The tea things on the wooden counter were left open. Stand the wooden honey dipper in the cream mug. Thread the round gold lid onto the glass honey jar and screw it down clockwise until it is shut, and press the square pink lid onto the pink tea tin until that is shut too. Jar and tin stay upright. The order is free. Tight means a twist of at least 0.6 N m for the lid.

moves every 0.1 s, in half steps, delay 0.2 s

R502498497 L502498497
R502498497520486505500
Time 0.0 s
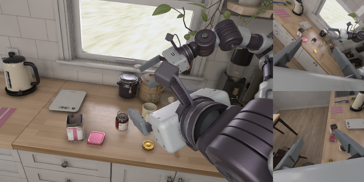C532 R510576397417553482477496597104e631546421 L512556330474541587587470540104e510542213

R502498497552466510500
R504498498579450517500
R504498498586444519500
R502498497588444520500
R502498497586444519460
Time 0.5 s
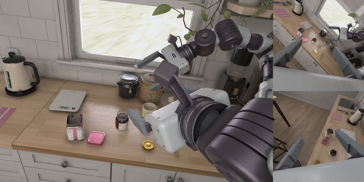C532 R510576397417553482457461582104e631546421 L512556330474541587587470540104e510541213

R504514498568456510460
R506540501540476496460
R509574505520492482460
R514602508512498472460
R519618511512498468460
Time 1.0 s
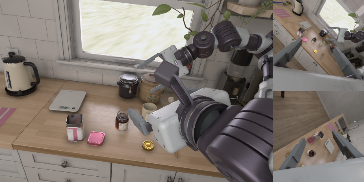C532 R511581398420557483441426531082e630546421 L512556330474541587587470540104e510541213

R528626512513496466462
R535624512513496466500
R545622511513496466500
R555618509513494466500
R564614510513492466500
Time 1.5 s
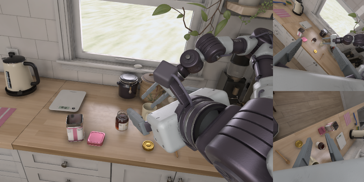C532 R516611401439578488422442522037e620546425 L511556330474541587587470540104e510541213

R571612510512492465500
R578606509512492465500
R585602509512490465500
R593594509512488465500
R601588507510488464500
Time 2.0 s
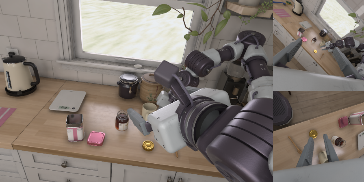C532 R532639404464593494407465512030e612550428 L512556330474541587587470540104e510541213

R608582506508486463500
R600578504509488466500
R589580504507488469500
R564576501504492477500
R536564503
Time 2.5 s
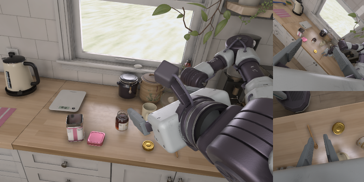C532 R555660406493600499400493500030e606555431 L512556330474541587587470540104e510541213

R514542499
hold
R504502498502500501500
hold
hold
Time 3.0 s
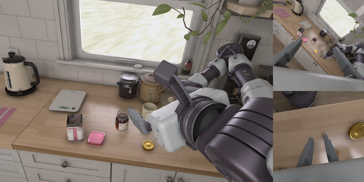C532 R562672406500600500400500497030e602564433 L512556330474541587587470540104e510541213

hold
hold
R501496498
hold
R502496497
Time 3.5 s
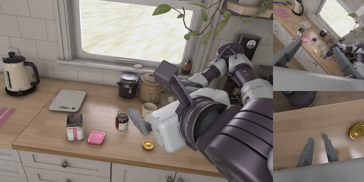C532 R562672406500600500400500497030e602564433 L512556330474541587587470540104e510541213

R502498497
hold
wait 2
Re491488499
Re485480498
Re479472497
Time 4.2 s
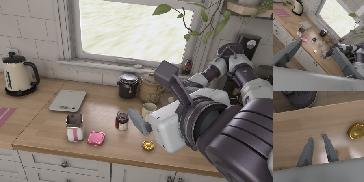C532 R561671406500600500400500497030e602564433 L512556330474541587587470540104e510541213

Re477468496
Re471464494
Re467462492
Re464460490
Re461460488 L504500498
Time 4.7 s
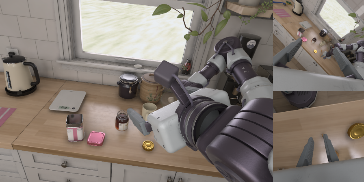C532 R562671406500600500400500497030e597557432 L512556330474541587587470540104e510541213

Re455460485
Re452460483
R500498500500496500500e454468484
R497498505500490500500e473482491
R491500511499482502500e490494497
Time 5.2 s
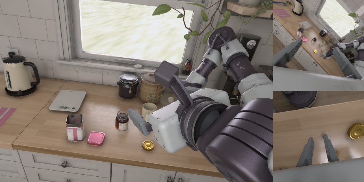C532 R561671406500600500400500497030e587548428 L512556330474541587587470540104e510541213

R487500518499472502500
R485502521500464500500
R484504523500460500500e468492490
R486516520500466500491e412476471
R488536512500478500500e383492465
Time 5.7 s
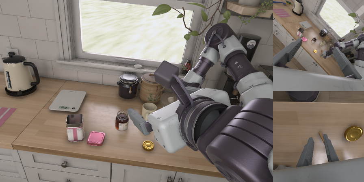C532 R559672410500600500402500479030e583545427 L512556330474541587587470540104e510541213

R492550505e401524478
R497552501e443542494
R502538501e471536501
R505520499e487520502
hold
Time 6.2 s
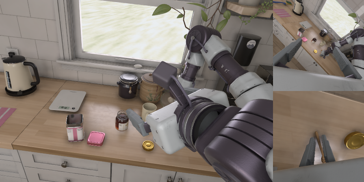C532 R556681413501600500407501463021e564547422 L511556330474541587587470540104e510541213

R505504499500500500490
R505504499500500500480
hold
hold
hold
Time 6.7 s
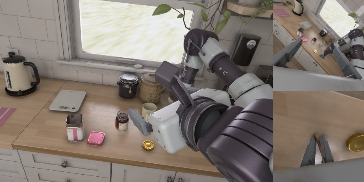C532 R556683413500600500407500463014e563549422 L512556330474541587587470540104e510541213

hold
hold
hold
hold
hold
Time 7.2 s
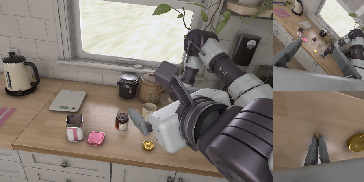C532 R556683413500600500407500463007e563549422 L512556330474541587587470540104e510541213

R499482502501508503500
R495462509500516507500
R487438513501524514500
R485424517500530519500
R481418524501534522500e552428482
R480420530501536522500e547432479
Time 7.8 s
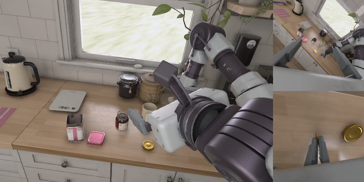C532 R554675415493600500404494474007e568543422 L512556330474541587587470540104e510541213

R478432529498536522500e545446483
R476444528496536523500e547462488
R477456526491534523500e551478496
R480462525491532523500
R481466524488532523500
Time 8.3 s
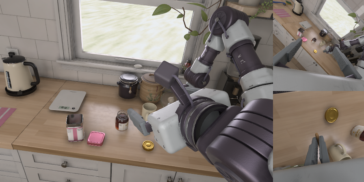C532 R549659422476597503403476504007e580528418 L512556330474541587587470540104e510541213

R481468524488532523500
R478470524488532523500
R477470526488532523500
R476472528488532523500
R477472531487534525500
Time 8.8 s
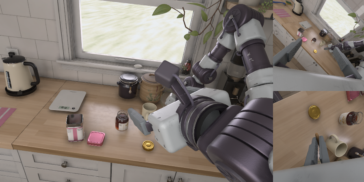C532 R543651428458591503414460532007e593526418 L512556330474541587587470540104e510541213

R479474532488534523500
R479474532488532523500
R479472532490532524500
R479472532489532526500
R479472532487532525500
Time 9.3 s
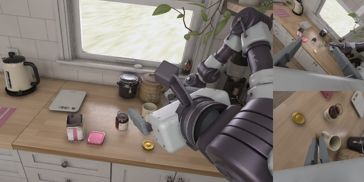C532 R537645436443582507436450558007e601529420 L512556330474541587587470540104e510541213

R479472532486530524500
R479472532481526524500
R479472527477522526500
R479472527475520527500
R479472527475520527500
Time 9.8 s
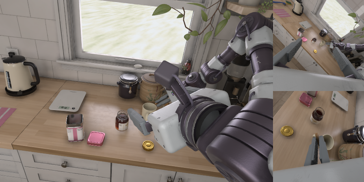C532 R532639445430570513463449578007e608532421 L512556330474541587587470540104e510541213

R481470528475518527500
R481470528475518527500
R480470530475518527500
R480470530475520527500
R480470530475520527500
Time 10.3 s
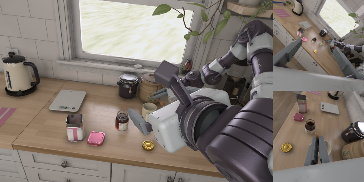C532 R526632452418556511487462592007e614539424 L512556330474541587587470540104e510542213

R481470528475520527500
R483470529475520527500
R482470531475520527500
R484472527476518525500
R486478524478516524500
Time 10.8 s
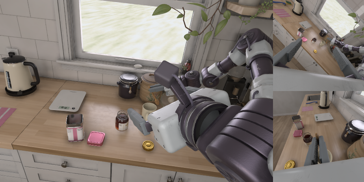C532 R521626460409539515509483598007e617547426 L512556330474541587587470540104e510542213

R490492520484514519500
R493504512491508511500
R497506505497504505500
R500502500
hold
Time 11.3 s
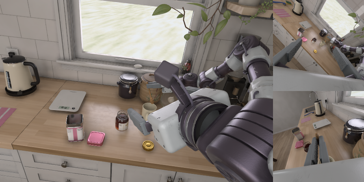C532 R518623465406528520521500598007e617554428 L512556330474541587587470540104e510542213

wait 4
R504496498
hold
hold
hold
R502518497
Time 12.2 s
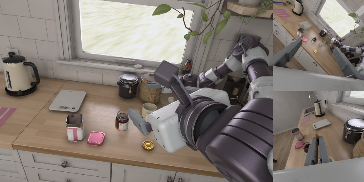C532 R518624465406527521521500598007e617555429 L512556330474541587587470540104e510542213

R502542497
R501566498
R501576498
R501578498
R502570497
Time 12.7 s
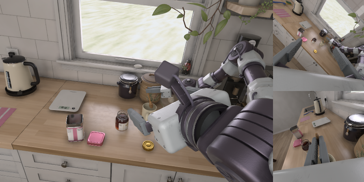C532 R518633465406528520521500598007e614560430 L512556330474541587587470540104e510542213

R502554497
R502540497
R502532497
R504528498
R504518498
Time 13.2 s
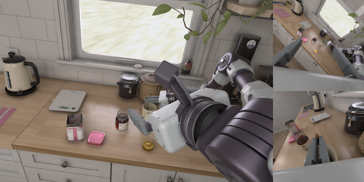C532 R518647465406527520521500598007e608573433 L512556330474541587587470540104e510542213

hold
hold
hold
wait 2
R501498498500500500523
hold
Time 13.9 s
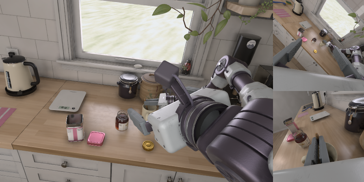C532 R518651465406527521521500598007e607576433 L512556330474541587587470540104e510541213

hold
hold
hold
hold
hold
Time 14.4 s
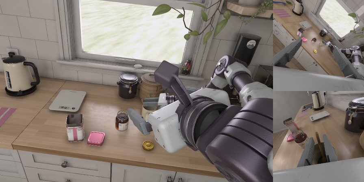C532 R518651465406528521521500598030e607576433 L512556330474541587587470540104e510542213

hold
R515478495
R528458491
R548432486
R550418479500500500540
R520416463498498496540
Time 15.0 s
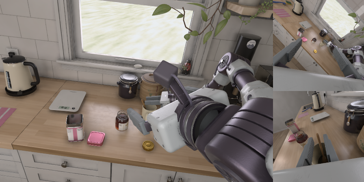C532 R521646465406528521522500598030e608573433 L512556330474541587587470540104e510541213

R476430446498496492540
R437448434498494487540
R417464432498494485540
R409480430498494485540
R409490430497494486535
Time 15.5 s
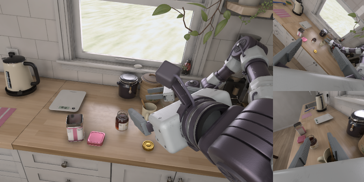C532 R518630454408534519520500598059e615555429 L512556330474541587587470540104e510542213

R412506429497494486500
R414518430498496485500
R416536434498496485500
R418548435498494485500
R421560437498494485500
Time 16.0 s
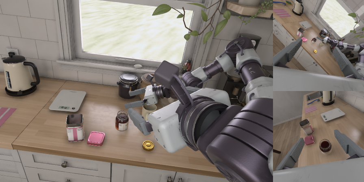C532 R496631438412545514516500599098e609557431 L512556330474541587587470540104e510541213

R425566442498494485500
R428570441498494485500
R432572443499496486500
R436574450500496488500
R444578462499496490500
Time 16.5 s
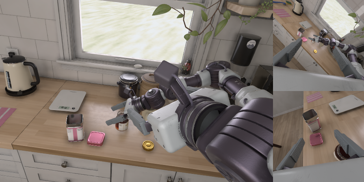C532 R476647423418556509511500599098e596584433 L512556330474541587587470540104e510541213

R459568478
R478550489
R492526498
hold
hold
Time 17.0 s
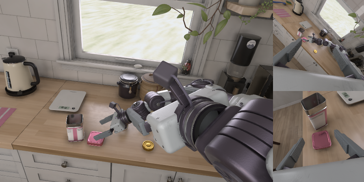C532 R465663417421561507509500600098e583604428 L511556330474541587587470540104e510541213

hold
hold
R494514499
R487532499
R481546500500502500500
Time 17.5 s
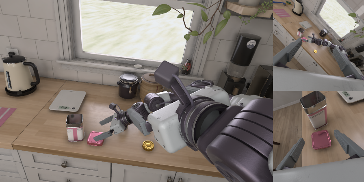C532 R465664417421561507509500600098e582605428 L512556330474541587587470540104e510541213

R481546500
R486540501
R491532499
R496518500
hold
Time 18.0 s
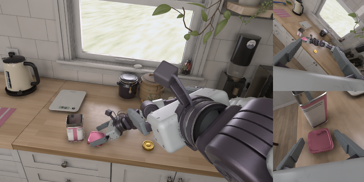C532 R460675418421561507510500600098e578612424 L512556330474541587587470540104e510541213

hold
R502498497500500500462
hold
hold
hold
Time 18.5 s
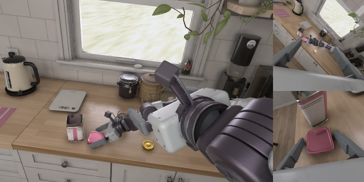C532 R460677418421561508510500600094e577613423 L512556330474541587587470540104e510541213

hold
hold
hold
hold
hold
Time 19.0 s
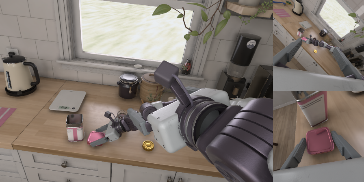C532 R460677418421561507510500600081e577614423 L512556330474541587587470540104e510541213

hold
R502474497502494501500
R502448497502488501500
R501414498500482500500
R502398497498478499500
R500384496500474500500
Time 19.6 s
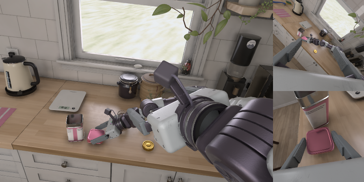C532 R460671418420560504505500600080e578611424 L512556330474541587587470540104e510541213

R496384495500472500500
R472394497502474504500
R443412501507478509500
R415450503510486515500
R403482507511496516500
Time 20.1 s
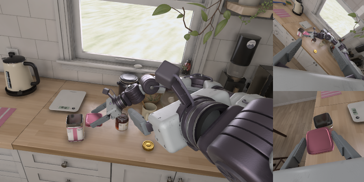C532 R456645418420559488484499599080e577598429 L512556330474541587587470540104e510541213

R415502505510500515500
R440502504507502511500
R471500501505502508500
hold
hold
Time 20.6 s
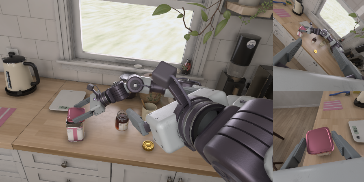C532 R437642419415551488480490598080e562602422 L511556330474541587587470540104e510541213

hold
R501498498
R499504497
R499512497
R501518498
